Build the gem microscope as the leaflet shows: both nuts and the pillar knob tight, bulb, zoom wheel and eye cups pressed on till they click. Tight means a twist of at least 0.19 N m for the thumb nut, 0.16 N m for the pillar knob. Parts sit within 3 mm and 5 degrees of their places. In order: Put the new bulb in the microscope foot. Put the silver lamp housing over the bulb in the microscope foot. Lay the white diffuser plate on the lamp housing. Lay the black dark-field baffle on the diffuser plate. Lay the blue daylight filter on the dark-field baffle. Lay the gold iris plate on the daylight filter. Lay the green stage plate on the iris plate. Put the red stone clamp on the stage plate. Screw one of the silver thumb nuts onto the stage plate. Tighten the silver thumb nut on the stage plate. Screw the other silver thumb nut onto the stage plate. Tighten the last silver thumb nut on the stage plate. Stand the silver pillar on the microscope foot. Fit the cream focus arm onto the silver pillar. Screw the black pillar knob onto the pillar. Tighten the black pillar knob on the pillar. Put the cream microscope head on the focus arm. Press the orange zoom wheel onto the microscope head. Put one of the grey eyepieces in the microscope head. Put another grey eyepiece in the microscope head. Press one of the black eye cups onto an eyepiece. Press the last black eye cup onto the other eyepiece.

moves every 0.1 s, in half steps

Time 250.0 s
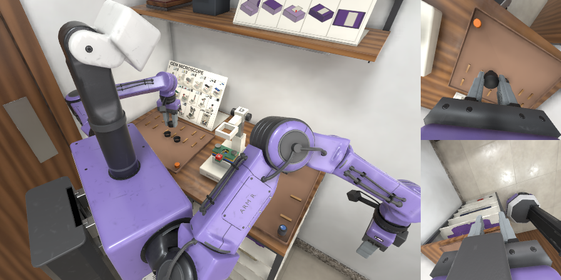C540 R608664327500600500432500427036e533571331 L457666474500600500404500527030e375621448

L628432478500470498500
L626432478500470498500
L626430476500470498500
L626430476500470498500
L626430476502470498500
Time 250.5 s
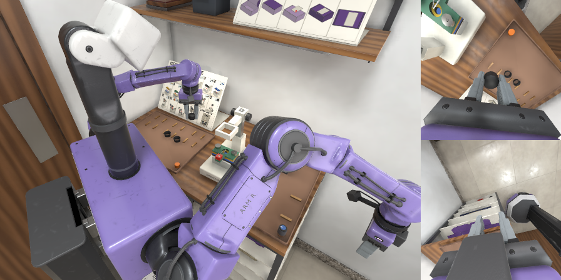C540 R608664327500600500432500427036e533571331 L480653470500600500400500509030e397612461

L626432478502470500500
L626432478502470500500
L626432478500470498500
L624438478500474498500
L619446481500478498500
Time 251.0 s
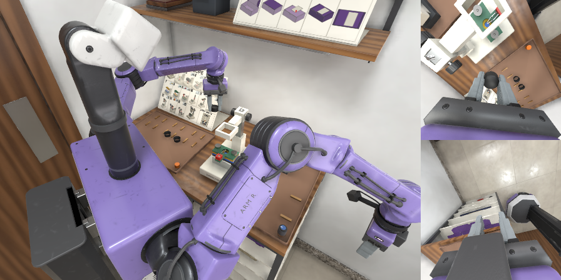C540 R608664327500600500432500427036e533571331 L507639466499600500401499487030e422601464

L607460484502482498500
L591472488502488498500
L580484491502492498500
L572492492e570494480
L566496495
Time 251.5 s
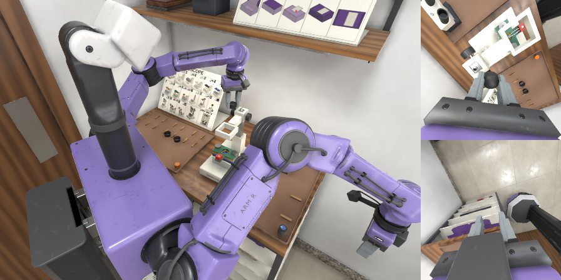C540 R608664327500600500432500427036e533571331 L525634463500600500402500480030e441594460

L560500495
L548502497
L534502498
L520500500
L510500501
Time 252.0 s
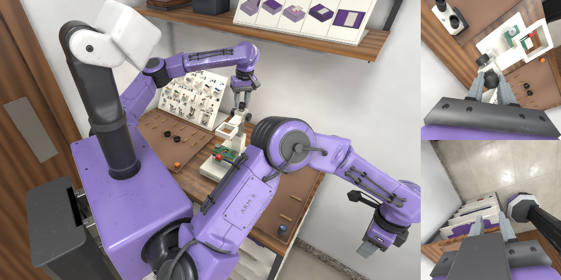C540 R608665327500600500432500427036e533571331 L533634463500600500402500480030e450594457

hold
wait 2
L500500498
L500500496500498500500
L500502496
L500506498
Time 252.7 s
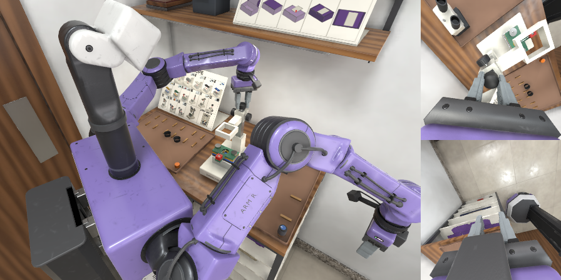C540 R608664327500600500432500427036e533571331 L533635462500600500402500479030e451594457

L500508500
L500510500
L500512500
L500512500500508500500
L500508500500546500500e499520506
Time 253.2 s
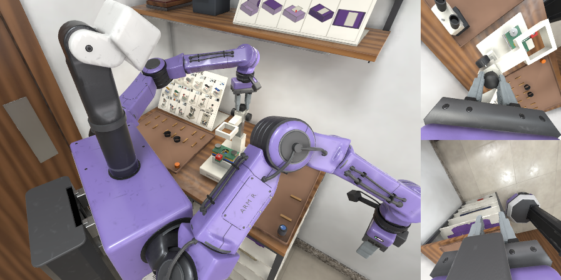C540 R608664327500600500432500427036e533571331 L533637462500600500402500480030e451595457

L500504500502592500500e501528508
L500502500502628500500
L500502500500644500500e505538508
L500502500500650500500
L500502500502652500500e511546507
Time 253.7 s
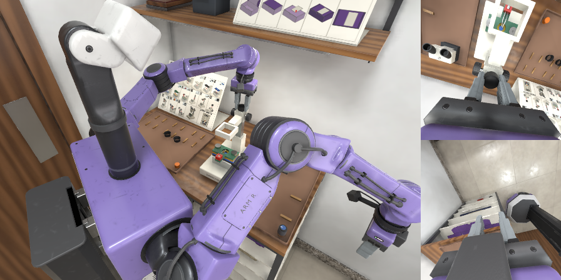C540 R608664327500600500432500427036e533571330 L533637462501600500416500554030e451601458

L500502500502652500500
L500502502502654502500e512546503
L500502502502654502500
L500502502502654502500
L500502502502652500500e504518500
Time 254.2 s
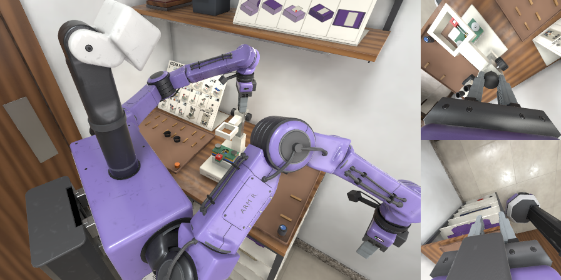C540 R608664327500600500432500427036e533571331 L533637462501600500493500600030e454608459

L500502502502652500500
L500502502502652500500e502510500
L500502502504652500500e500504502
L500502502504652500500e498498502
L500502502504652500500
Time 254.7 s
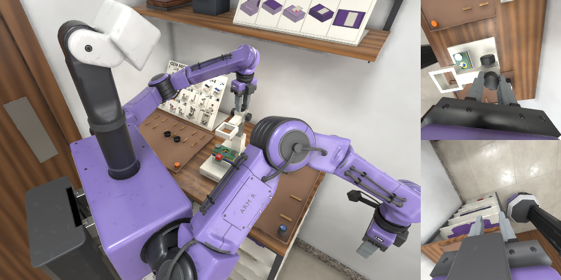C540 R608664327500600500432500427036e533571331 L533637462500600500588500548030e454610459

L500502502504652500500e498504500
L500502502502652500500e498500500
L500502502502652500500
L500502502502652500500e498500502
L500502502502654500500e498500502
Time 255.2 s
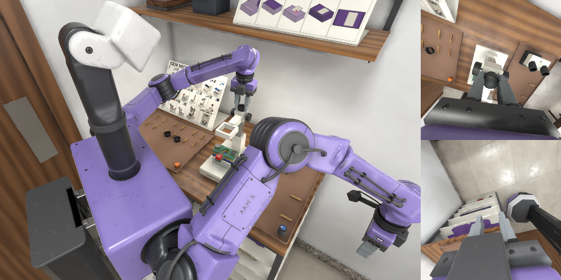C540 R608664327500600500432500427036e533571330 L533637462500600500591500458030e454610459

L500502502502652500500
L500502502502652500500e498504500
L502502502502652500500e500502500
L502500502502652500500e500500500
L500500502502646500500
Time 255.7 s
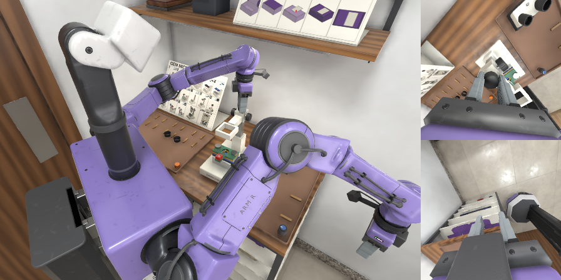C540 R607664327500600500432500427036e533571330 L533637462501600500509500400030e454610459

L500500502502606500500
L500500502502562500500
hold
hold
hold
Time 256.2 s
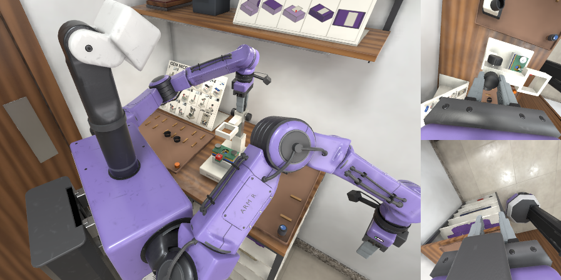C540 R608664327500600500432500427036e533571331 L533637462501600500453500412030e454612459

hold
L502500500502456500515
L502500500502412500510
L500500500500376500500
L500500500500362498500e486466502
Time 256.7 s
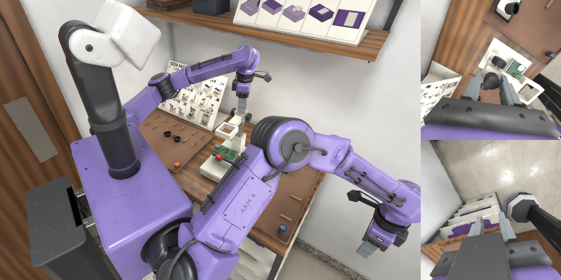C540 R608664327500600500432500427036e533571331 L533637462500600501478501403040e454608459

L498500500500358498500
L500500500500356498500
L500500502500356498500e488464497
L500500502500356498500
L500500500498356498500e491466495
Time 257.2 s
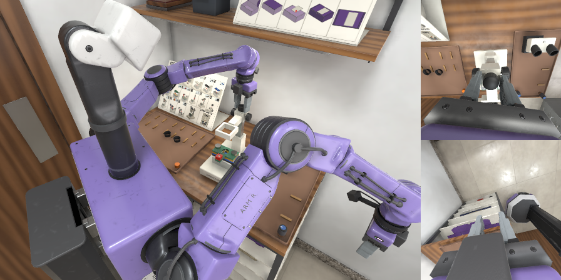C540 R608664327500600500432500427036e533571330 L533637462501600501568500427040e451601458

L500498500498356498500
L498498500498356500500e495468492
L498498500500356500500
L500500500500356500500
L500500500500356498500e497468490
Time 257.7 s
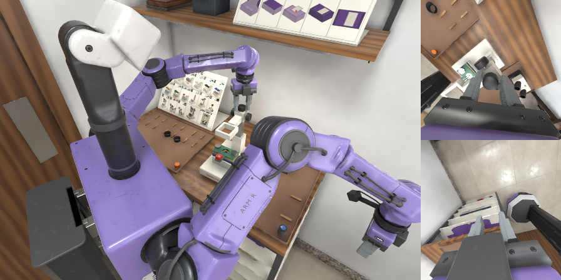C540 R608664327500600500432500427036e533571331 L533637462501600501597499526040e450594457

L500500500500356498500
L500500500498354498500
L500500500498354498500e498464484
L500500500498356500500
L500500500498356500500e500470484
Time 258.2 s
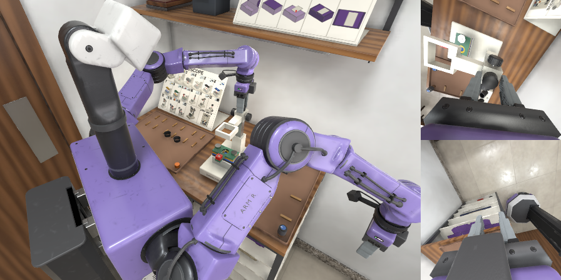C540 R608664327500600500432500427036e533571331 L533637462501600501531499595040e450587454

L500498500500356500500
L498498500500356498500
L498500500500356498500e502464478
L498500500500356498500
L500500500498356498500e505468475
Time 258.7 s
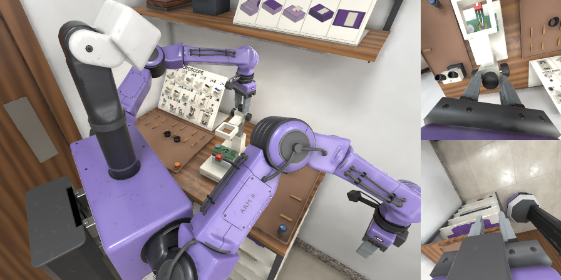C540 R608664327500600500432500427036e533571331 L533637462501600501445500584040e450580450

L500498500498356498500
L500498500498356498500e507466471
L500498500500356500500
L500500500500356500500e510468467
L500500500500356500500
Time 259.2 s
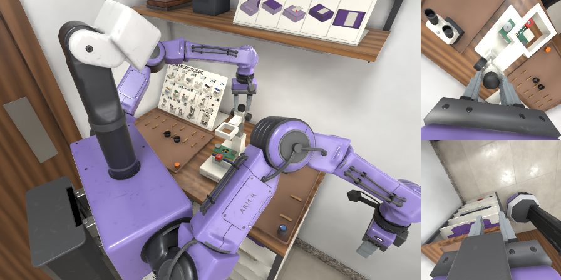C540 R608664327500600500432500427036e533571331 L533637462500600501400500491040e452573443

L500500500500370498500
L498500500500442498500
L498500500500528500483e493508511
L500498500500596500500
L500500502500630500500
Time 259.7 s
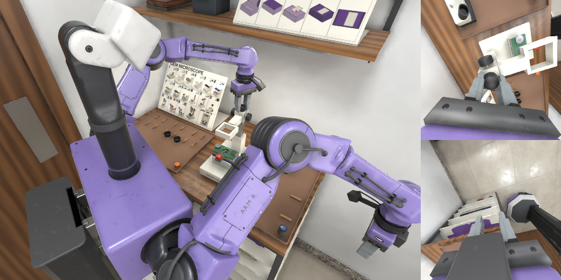C540 R608664327500600500432500427036e533571331 L533637462501600501407501463031e452571442

L500500502500640500500e488536538
L500500500500644502500
L500500500502644502500e492540535
L500500502502644500490
L498500502502644500500
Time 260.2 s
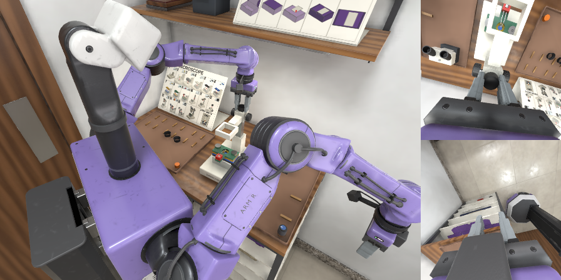C540 R608664327500600500432500427036e533571330 L533638462501600500417500556031e450578448

L498500502502644500500e495536527
L500498500502644502500
L500498500502644502500e500538522
L500498502502644502500
L500498502502644500500
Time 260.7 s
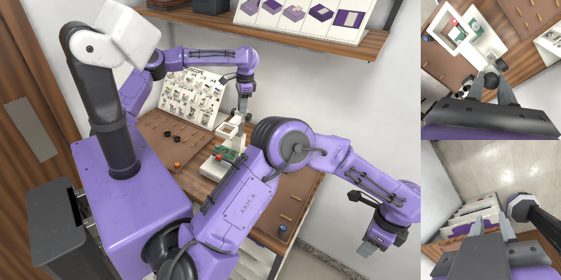C540 R608664327500600500432500427036e533571330 L533638462501600500492500600031e450585453

L500498502502644500500e502538518
L500498502502644500500
L500498502504646500500
L500498502504646500500e502536514
L500498502504644500500
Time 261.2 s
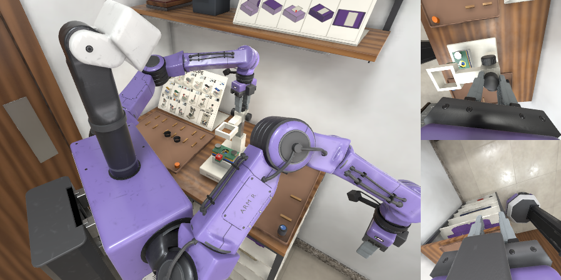C540 R608664327500600500432500427036e533571330 L533638462500600500585500553031e450592456

L500498500502644500500
L500498500502644500500e503534510
L500498500502644500500
L500498500502644500500e507542509
L500498500502644500500
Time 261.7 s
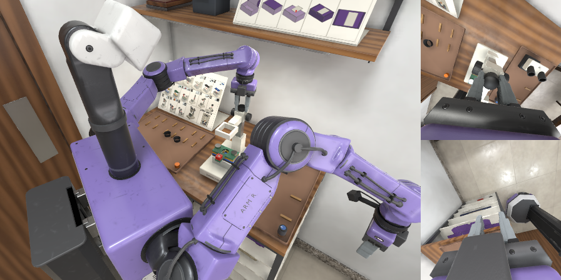C540 R608664327500600500432500427036e533571331 L533638462500600500595500468031e451599458

L500498502502644500500
L500498502502644500500
L500498502502644500500e510538503
L500498500502646500500
L500498500502646500500
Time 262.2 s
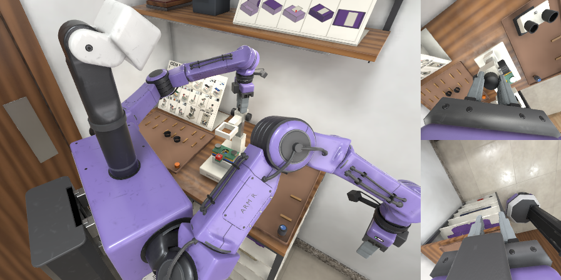C540 R608664327500600500432500427036e533571331 L533638462501600500516500401031e453607459

L500498500502638500500e514536498
L500498500502600500500
L500498500502558500500
hold
hold
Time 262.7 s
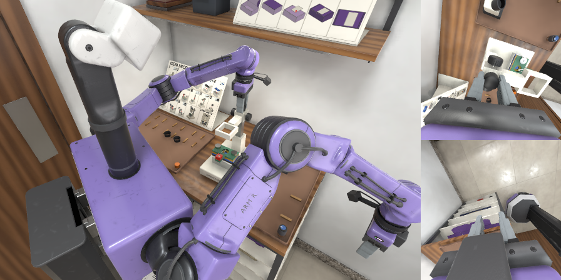C540 R608664327500600500432500427036e533571331 L533638462501600500454500411031e454612459

hold
hold
L500496502502456500514
L500496502500412500510
L500496502500376498500e488468501
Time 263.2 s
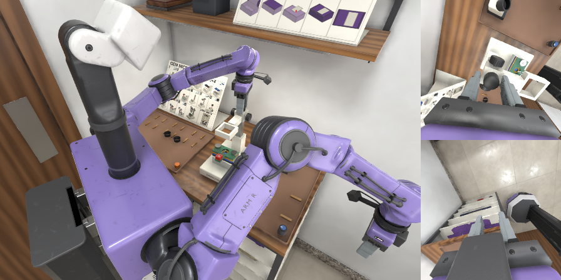C540 R608664327500600500432500427036e533571331 L533637462501600500469501405042e454610459

L500500498500362498500
L500500498500358498500
L500500500500356500500e490462497
L500498500500356500500
L500500500498356498500e494468497
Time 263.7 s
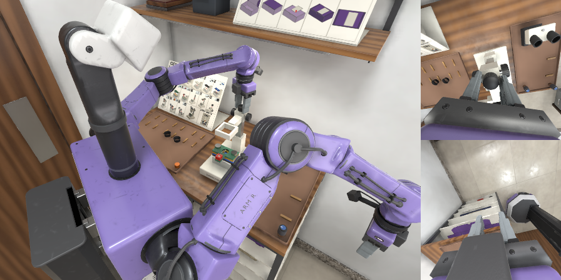C540 R608664327500600500432500427036e533571330 L533637462501600501561500420041e452602459

L500498500500356498500
L500500500500356498500e493468495
L498498500500354498500
L498498500498356498500e495466492
L500498500498356498500
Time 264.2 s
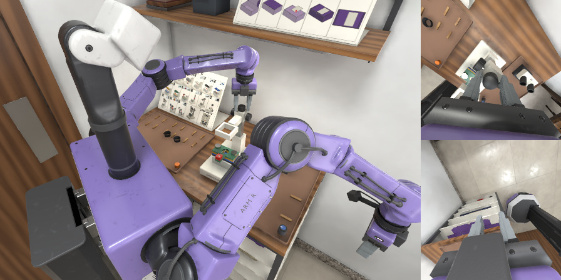C540 R608664327500600500432500427036e533571331 L533637462501600501600499507041e450595457

L500500500498356500500e499468488
L500500500498356500500
L500500500500356500500
L500498500500356498500e498464484
L500498500500356498500
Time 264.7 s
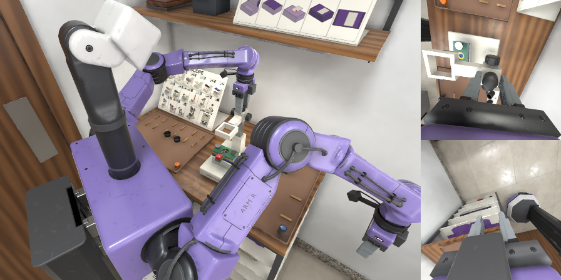C540 R608664327500600500432500427036e533571331 L533637462501600501549499587041e450588455

L498498500498356498500e498468484
L498498500498356498500
L498498500498354500500e502466480
L500498500500356500500
L500498500500356500500
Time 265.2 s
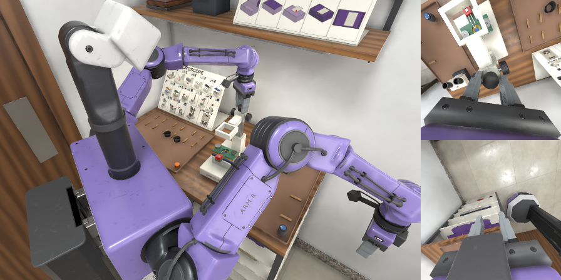C540 R608664327500600500432500427036e533571331 L533637462501600501463500593041e450581451

L500500500500356498500e505466475
L500500500500356498500
L500500500500356498500
L500498502498356498500e509466469
L500498500498356498500
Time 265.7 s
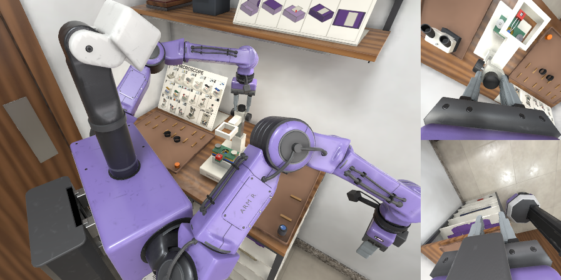C540 R608664327500600500432500427036e533571331 L533637462500600501402500520041e451574445

L500498500498356498500e510470467
L500498500500370500500
L498498500500442500500
L498498500500528500483e495508511
L500500500500596500500
